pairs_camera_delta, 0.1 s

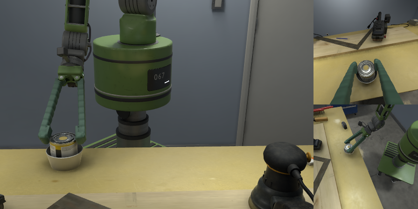R -255 86 1002, 0 87 -49, -100 -1 -2, 72. Camera 525, 2 -94 -35

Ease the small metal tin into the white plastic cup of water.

position x=+1 y=+4 z=+2 rotation rx=+0.1 ry=+0.0 rz=+0.0 grip=-16
